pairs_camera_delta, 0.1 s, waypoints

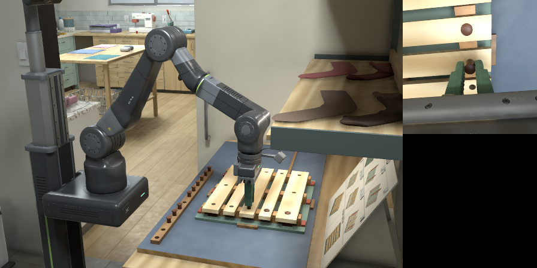R 140 192 1372, 2 95 30, -30 29 -91, 15. Base. Camera 685, -2 -95 -30

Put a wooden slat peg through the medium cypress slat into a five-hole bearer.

position x=+0 y=+13 z=+4 rotation rx=+0.1 ry=+0.1 rz=-0.3 grip=-15 | base forward=+0 left=+0 turn_left=+0.0
